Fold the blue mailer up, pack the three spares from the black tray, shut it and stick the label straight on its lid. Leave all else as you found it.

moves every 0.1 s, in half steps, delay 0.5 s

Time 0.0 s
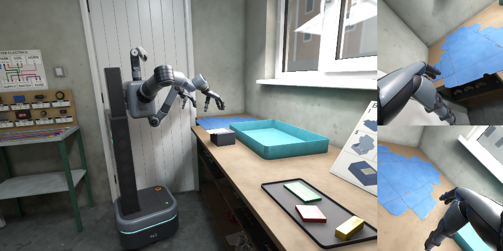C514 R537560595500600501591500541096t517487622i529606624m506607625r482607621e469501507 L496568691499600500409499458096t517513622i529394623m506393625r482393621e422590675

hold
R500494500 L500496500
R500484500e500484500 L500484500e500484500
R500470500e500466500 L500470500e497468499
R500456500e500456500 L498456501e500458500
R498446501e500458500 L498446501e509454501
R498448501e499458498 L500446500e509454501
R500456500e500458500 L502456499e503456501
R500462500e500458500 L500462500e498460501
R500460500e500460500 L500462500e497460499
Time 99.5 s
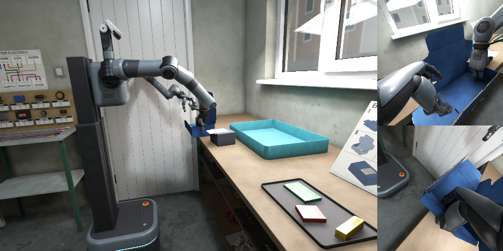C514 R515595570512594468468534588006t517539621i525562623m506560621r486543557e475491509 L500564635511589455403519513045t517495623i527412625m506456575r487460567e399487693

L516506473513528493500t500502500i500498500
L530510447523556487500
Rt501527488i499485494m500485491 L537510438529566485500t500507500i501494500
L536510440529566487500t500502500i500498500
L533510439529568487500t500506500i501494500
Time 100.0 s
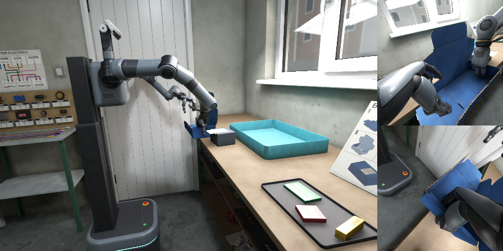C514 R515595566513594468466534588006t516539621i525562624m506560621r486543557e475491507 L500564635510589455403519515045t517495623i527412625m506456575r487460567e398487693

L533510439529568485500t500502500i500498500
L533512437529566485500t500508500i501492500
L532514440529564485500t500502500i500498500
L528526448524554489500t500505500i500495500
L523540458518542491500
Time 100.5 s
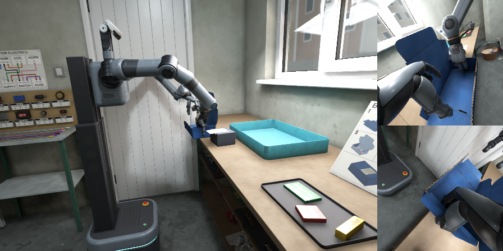C514 R515595566513594468466534588006t516539622i525562623m506560621r486543557e475491507 L509567618502597478434518573054t517502623i528406625m506456575r487460567e423480681

L517562471511526494500i500498500
Rt501527487m500484490 L513578483506512498500
L509580490
L506572494
L505556496499500498500
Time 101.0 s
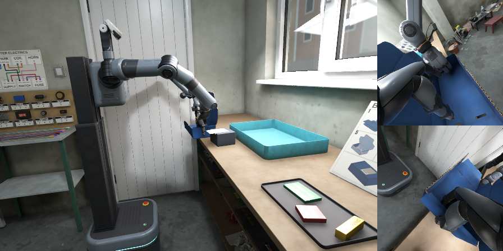C514 R515595566513594468466534588006t516539622i525562623m506560621r486543557e475491507 L516573605506600497476505597064t516508623i529399625m506456575r487460567e442482663

L504544499
L502536499
L500530500
L501522502
Lt500498501
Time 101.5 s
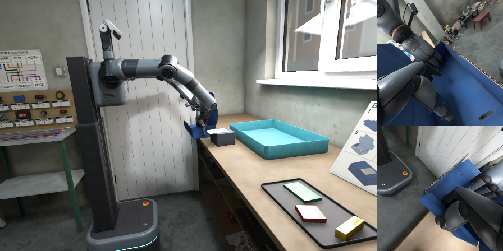C514 R515595566513594468466534588006t516538622i525562623m506560621r486543557e475491507 L518592603507600499482502598064t516509623i528400625m506456575r487460567e447496656

hold
R501506497 L499522503t501497501
hold
R501504497499502503500
R498496501499510503500 Lt501497501
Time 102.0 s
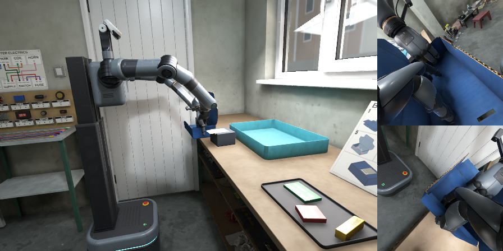C514 R515595566513594468467534588006t516538622i525562623m506560621r486543557e475491507 L518595602507600498482503598066t516510623i528400625m506456575r487460567e447500655

R492486503501518502500
R493480505505520502500 Lt501496501i500500499
R496476506511518502500i499488495m500484490
R499478504523514505500
R504484501529508504500t504532484i500493497
R508492497529506504500t505535483i500496499m500490494r500499499 Li499505502
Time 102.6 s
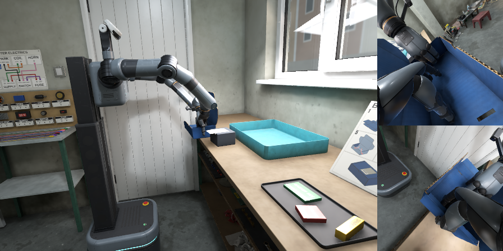C514 R514594566510594467472534590006t515538622i525561623m506559621r486544557e475490506 L518595602507600498482503598066t517509623i529399625m506456575r487460567e447500655

R509496497525504504500t505537482m500492495r500499499 Lt503498501i499506503
R509502497518506502500 Li499507503
R510506499513506500500t505538481r500498499 Lt504498501i499507502
R508512499t505537482m500494496 Lt504499501i499507502
R508520499 Lt502496501i499506502
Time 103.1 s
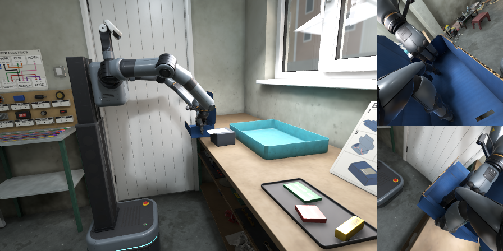C514 R512593567504598480478521595004t514532624i524554620m506552617r486545559e473492497 L519595602507600498483503599065t515507623i529395623m506456575r487460567e447500655

R508526497m500495497 Lt502491502i499511503m500500497r500500497
R508532497t507540479i500496497m500499502 Lt502490502i499512503
R508532497t507540480i500496498 L499522509m500500497r500500497
Lt503493502i500507502m500500497r500500497
Lt503496501i500504501m500500497r500500497
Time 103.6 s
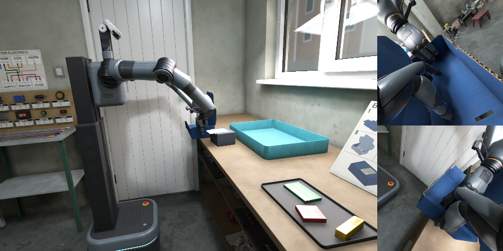C514 R512594567504599486478514596004t515531624i524553621m506551616r486545559e473495495 L519595602508600500483502598064t515507624i529397625m506456575r487460567e448500654

L501524504t503498501i500502501m500500497r500500497
Lt503499500i500501500m500500497r500499498
Lt503500500m500500499
Li500501500m500500501r500499501
R506534498 L501524504t503500500i500501500r500500502
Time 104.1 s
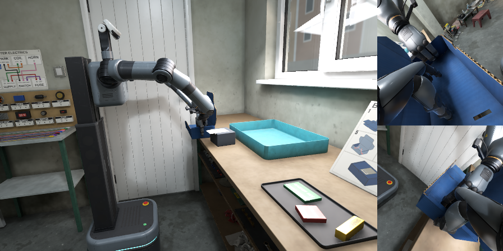C514 R512594567505599486479515597004t516532623i524552620m506551618r486546560e473496495 L518595602508600499482502598059t513505624i528401626m506456571r487460563e447500655

R508538497t506537482i500498499m500499500r500499499 Lt503501500m500500502
Rt505532486i500500501m500502501 Lm500500502r500501502
R506538498t503523492i500501501 Li500501500m500500503r500501502
Rt501508498i500499500m500501500r500499500
R506532498t499500500i500499499m500499499r500499500 Lr500500502
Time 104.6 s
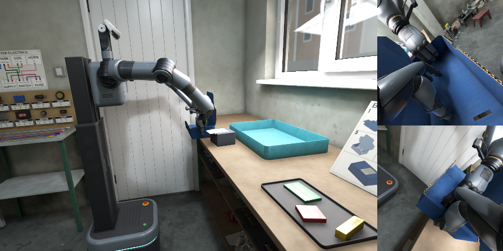C514 R512594567505599486479515597004t516531623i524552620m506551618r486546560e473496495 L518595602508600499482502598061t513506623i528400625m506456569r487459561e447500655

Rt499499500i500501499m500500499r500499500 Lt503501500
Rt500499500i500502500m500501500r500499500 Lm500500501
Rr500500501
Ri500500501r500500501
Rt500502499i500499500r500500501
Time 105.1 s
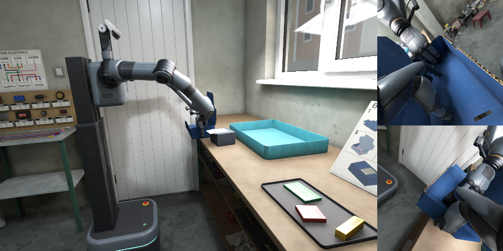C514 R513597567504599487479514597006t516530623i524553620m506552618r486546560e473498496 L518595602508600499482502598062t514506623i528400625m506456572r487460564e447500655

Ri500498500r500500499
Rt500499499i500502500m500503500
Rt501498499i501509502m500508503r500499501
Rt501498500i501515504m500510505r500496503
Rt501500501i502518505m500509505r501494506
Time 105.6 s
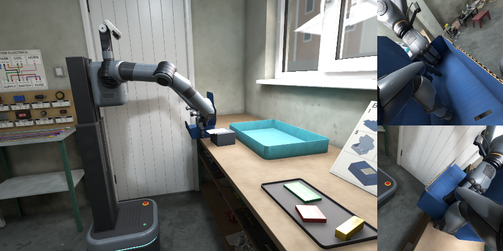C514 R513598567503599489480511597009t516527623i524553620m506553618r486546560e472499495 L519595602508600499482502598062t514506623i528400625m506456573r487460565e447500655

R503506497i502519505m500506503
R498498494498506501500i502519504m500506502r500497505
R494490489494512500500i501517503m500503501r500497505
R494480489496510501500r500496504
R496472489501508502500t500501500i500499500r500496501
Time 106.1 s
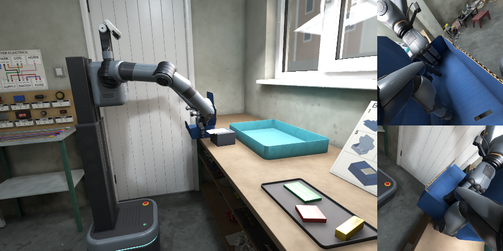C514 R513597567503599489480511597020t517526623i525561622m506563623r487543563e472499495 L519595602508600499482502598062t514506623i528400625m506456573r487460565e447500655

R500470489506506500500i499493499r500498497
R505472490511504500500t500501500i499492499m500499500r500500495
R507480489520502503500t500501500i499492499m500499500
R505490490530500506500t500502500i499494500m500499500
R505502490534500507500i499494500
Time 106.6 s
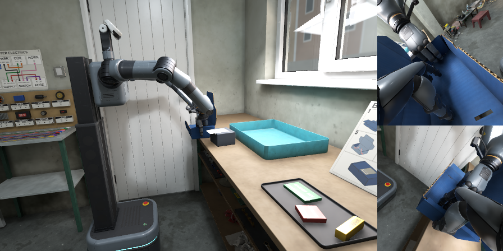C514 R511592567502599485484515598030t517526624i526579626m506567624r487541571e472493494 L519595602507600499482502598062t515506623i528400625m506456573r487460565e447499655

R507508489536500506500t500503500i500497500
R507518491527502505500t500503499i500498499m500496499
R507528495518502502500t501508498i500496499m500494498r500500497 L498524507
R504524501509500501500t501511496i500494498m500492497
R504520499t501508498m500495498r500500497
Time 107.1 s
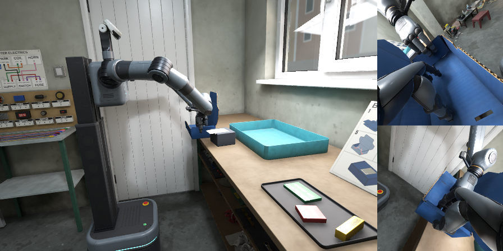C514 R511587565499600505486494599024t517528624i526569625m506569625r487541567e468497483 L519595602508600499482502598062t515507623i528400625m506456573r487460565e447500655

R505520496t501508497i500495498m500495498r500500497
R505522496i500497499r500500497
R505524496t501510497i500496499m500495498r500500497
R505528496m500496499r500501498
R505532496i500497500r500501498
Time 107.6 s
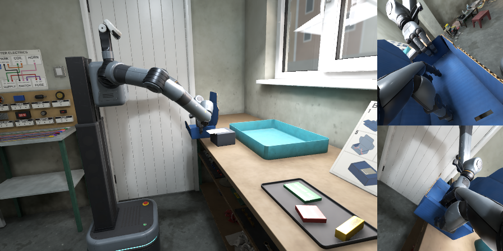C514 R511590565498598521486479597013t517535622i525564624m506564624r487542564e464506479 L519595602508600499482502598062t514507623i528400625m506456573r487460565e447500655

R505538496i500497500m500497499r500500498
R503544497t500508498m500497499 L499524504
R502548495r500499499
R502550495
hold
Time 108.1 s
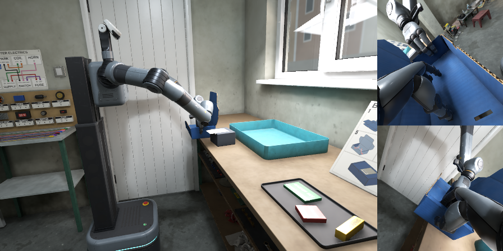C514 R511590565499598521485479597008t518537621i525562623m506561623r486545560e465506479 L519595602508600499482502598062t514506623i528400625m506456573r487460565e447500655

R511508500501500502500 L509508501501500502500
hold
Rt500510497i500496499m500495499 Li500501500
R501508502r500499499
Rt501510497
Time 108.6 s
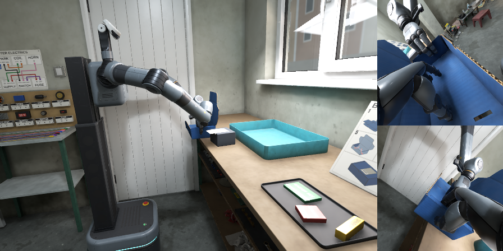C514 R511590565501598521484479597008t518536622i525561623m506561623r486546560e464507479 L518595602508600499482502598062t514506623i528400625m506456573r487460565e447500655

L501504502i500500501
L498476501500504500500
Rr500499499 L494438502498506501500
L490416501499504503500t501501500i500500499m500500502r500500502
L485418499501498502500t501502500i500499500
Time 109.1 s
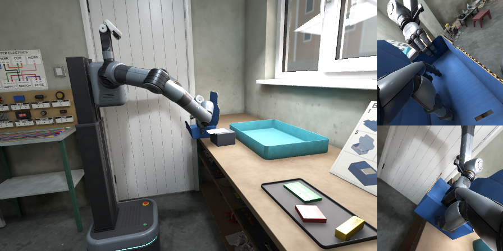C514 R512590565501598522484479596007t517537622i525560623m506560623r486545559e464507479 L520595602508600499482502598063t515507623i528400625m506456573r487460565e447500655

Rr500499499 L478440497503482503500
Rt501511497i500496499m500495498r500499499 L474464499505462502500t500501500i500496499
L468484501506446504500
L469494503508438506500t500501500
Rr500499499 L469498503508434506500
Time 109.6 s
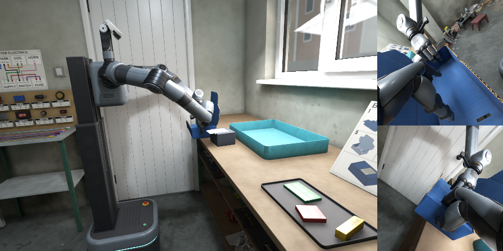C514 R513590565500598522484479596006t518537622i525560623m506560623r486544558e464507479 L517579602508600499484502599063t517508623i528402626m506456574r487460566e445487659

L468498501510434505500i500499500
L468498501510434505500
L472498504510436503500e503436437
L474510505510444503500e506468457
L477530506510454505500e512502479
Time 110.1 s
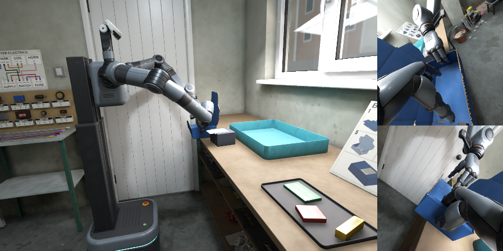C514 R513590565500598522484479596006t518538622i525560624m506559623r486544557e464507479 L509574602502600507440496580067t517510623i529398625m506456575r487460567e441469660

L487554500505474502500e521546505
L495576498503492501500e523580528
L502570499e516580533
L502554499e506566530
L501540497e501556527
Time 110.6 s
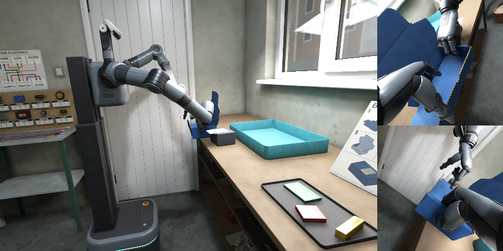C514 R513590565500598522484479596005t518538622i525560624m506559623r486544557e464507479 L500578603493599513407489534067t517510623i529398625m506456575r487460567e442458649

L499534498e499552526
L502520499
hold
Li500498499
hold
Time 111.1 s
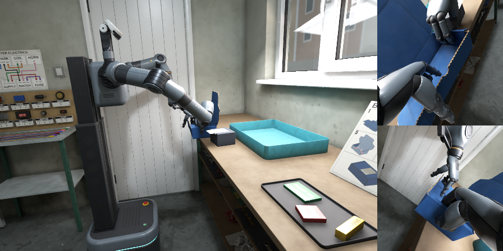C514 R513590565500598522484479596005t518538622i525560624m506559623r486544557e464507479 L500593603492599513406488532067t517510623i529398625m506456575r487460567e446476655

L500510500i500497499
L498514501i500496499
L498520501i501495498e501520504
L498522501e503520501
Li501495498e504506494
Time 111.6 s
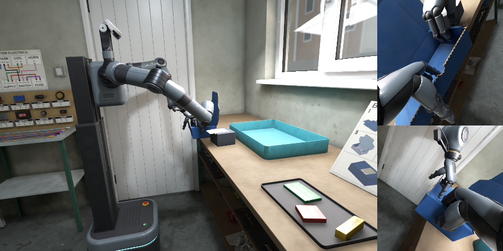C514 R513590565500598522484479596005t518538622i525560624m506559623r486544557e464507479 L500593603493599513406490532066t517510623i528400625m506456575r487460567e445479658

R500510500 L500522500
Li501495499
hold
L500520500
Li501494498
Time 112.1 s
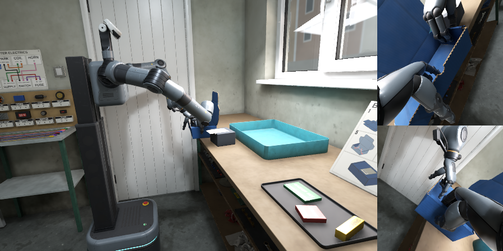C514 R513590565501598522485479596005t518538622i525560624m506559623r486543557e465507479 L500594603496599512406492532067t517510623i529398624m506456575r487460567e444482660

Rt501509497i500497499m500497499 Lt500497501i500499500
R500506500t500503499i500499500m500499500 L504520499504500511500t500493502i500503501
R500502500t500499500i500501500m500501500 L506518498505500513500t500487503i499510502m500500498r500500498e515498476
R500498500i500501500 L506520498t500476503i498521503m500500497r500500497e515500476
R501496502t500498500i500501500m500501500 L504520499507500513500t501471502i498528502e515500476
R503496501 L501522502507500514500t501468499i497534499m500500497r500500497e516500473
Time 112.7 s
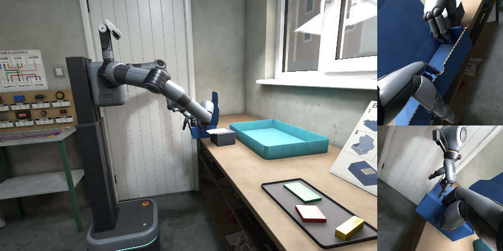C514 R513590565501598522485479597005t518538622i525560624m506559623r486543557e464507479 L500594603496599511406492532065t517509623i529399625m506456575r487460567e444482661

Rm500499499 L497524503505500515500t502470496i497538496m500500497r500500497e516502473
L495524504505498515500t501479496m500500497e514498474
Ri500498499 L497526503508500516500t501480495i497530494m500500497r500500497e516504473
L506518500t505453478i497535483m500500497e514498474
Rt500501500i500498499m500498499 L509508497505500509500t504462482i498527484r500500498e512500479
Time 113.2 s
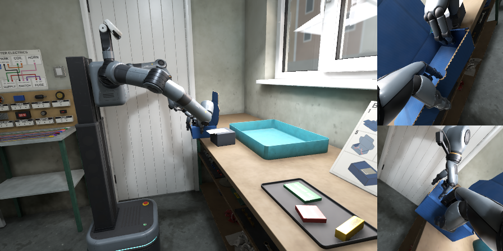C514 R512590565500598522485479596011t517536622i525564625m506563624r486543557e464506479 L504593601492599512406488532028t517479627i527413628m506456571r487459563e445482659

Ri500498499 L507506495505500509500t502477490i499515492m500501500r500500501e509504484
Rt500503499 L506506494503500508500t501490496i500505498m500501504r500500504
Rt501504499i500498499 L506506494502502506500t499508500i501487503m500500507r500501506
Ri500498499 L508506493502502506500t500503500i501490503r500500506
Rt501506499 L509504495502500506500t499508500i501482504m500499504e507502485
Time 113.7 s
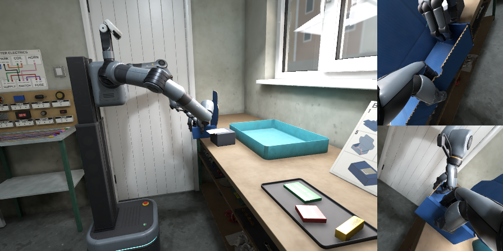C514 R513589565500598522485479597013t517533623i525563624m506561623r486543557e464506479 L504595602484597516407480530000t518464623i524448622m506456567r487459560e447482655

L509504495502500506500t500513500i503474504m500500502e507510489
Rt501507499 Lt500519499i503464503
Rt501507498i500497500 Lt500522498i504458500
L503510501t500512499i504458499
Lt500502500i504459498
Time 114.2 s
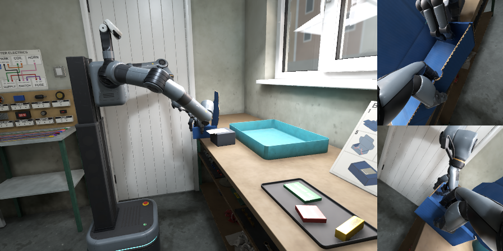C514 R513589565500598522485479596012t518533623i525563623m506561623r486543557e464506479 L505595601479596517408474530005t517472624i524446622m506456574r487460567e449482652

Rt501508498 Li504461498
Rt501508497 Lt500496501i503464498
Rm500500501 Li502481502
Rt502509497m500500501 L503520501t500496500i500495503
Rm500501500 L504522501502498506500t500487499i499508502m500500498r500500498
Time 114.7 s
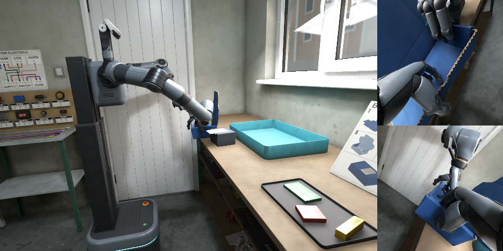C514 R512589565500598522485479597012t517534623i525562624m506561623r486543557e464506479 L505593600479596517408474530035t517491623i526424621m506456575r487460567e449482652

Rt502509497m500500499 L504522501505498507500t501475496i498519498m500500497r500500497
Rt502509497 L501522502505500509500t503463490i497529491
L497520503t504466489i498528490m500500497r500500497
L504510501501500504500t503471490i498520492m500500497r500500497
L506502498501500504500t499516504i502480507m500500503r500500503
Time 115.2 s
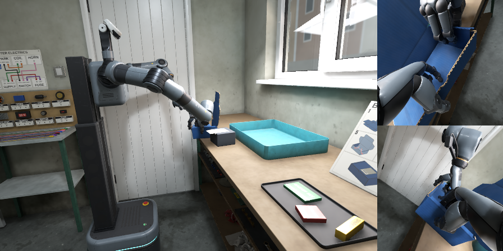C514 R513589565500598522485479597011t517535622i525562624m506561623r486543557e464506479 L507593600479596516408475530024t517483623i526429623m506456574r487459566e449482652

L503504497t499518505i502477508
L505506496501500504500t499519504i502474507
Rt501507498 L506508498501500504500t499508501i502471506
Ri500497499 Lt500500499i503469506
Lt500496499i503467505
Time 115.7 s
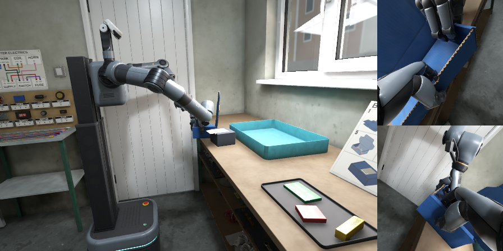C514 R513589565500598522485479597009t518536622i525563624m506561623r486543557e464506479 L507595600475595518409470529000t518465621i524447619m506456571r487460563e450483648

Lt500496500i503465505
L502514499t500497500i503463504
Li504461503
Lt500498500i504460502
Rt501508499 Li504459501
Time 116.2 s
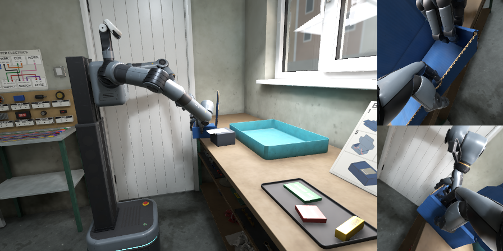C514 R512589565500598522485479596010t518536622i525562624m506561623r486543557e464506479 L508594599473595519410469529014t517480624i524443622m506456575r487459567e451482647

Rt500500501i500501500m500502502r500497510 Lt500499500i504458501
R501500502499508503500t500498501i500500501r501496508 Li504458500
R501500502499516504500t500497500r500497507
R501502502499520504500t500498500i500498500r500500503
R503502501499518504500r500501502
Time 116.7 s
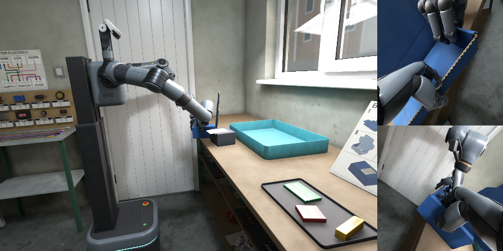C514 R512589565500598522485479597010t518536622i525562624m506561623r486543557e464506479 L508594599474595518410469530013t517477624i525439623m506456575r487459567e451482647

R504502499499512504500i500497499
hold
hold
R506506498500500500500m500497500
Rt500504499m500498499
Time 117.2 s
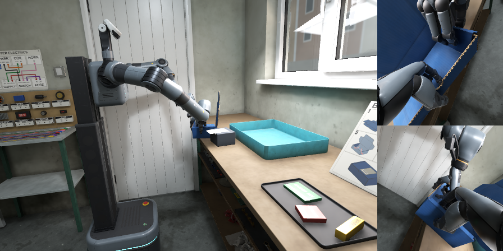C514 R511588566500598521498479598017t517531624i525564625m506563625r487540566e463504476 L507593599474595518410469530013t517476624i525437623m506456575r487459567e450482647

Rt501511497i500494498m500495498r500500498
Rt502517495i499491498m500493497r500500497
Rt502518494i499491497m500492496 L503522501
R505504502i499492498m500493497r500500497
Ri499493498r500500497 L503522501
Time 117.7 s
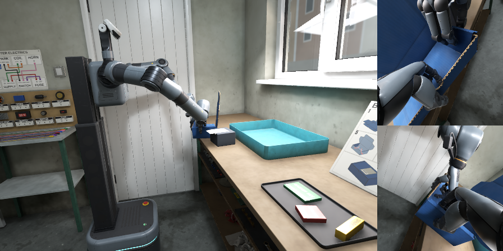C514 R511588565500598521500479598016t517531624i525564625m506562625r487540567e463504476 L507593599474595518410469530013t517476624i525436623m506456575r487459567e450482647

hold
R506502504r500500497 L503522501
R506504504
Rr500500497
hold
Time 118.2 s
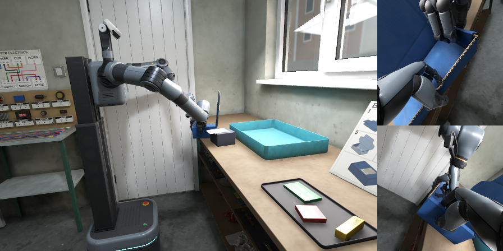C514 R511589565500598521500479598005t517537622i525559624m506558623r487540562e463504476 L508593599474595518410469530013t517476624i525436623m506456575r487459567e451482647

hold
Rm500496499r500501499
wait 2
R506510504r500501499
R506516504
R506520504
R506526504
R504530505
R504532505
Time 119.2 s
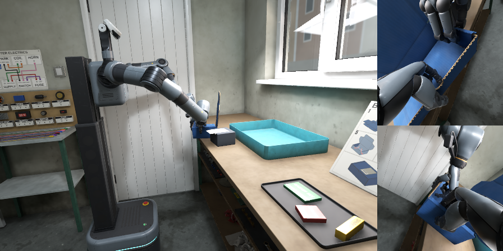C514 R511589565501598521500479598005t517537622i525558624m506557623r487541557e463505476 L507593599474595518410469530014t517476624i525436624m506456575r487459567e450482648

R505532507
hold
hold
hold
hold
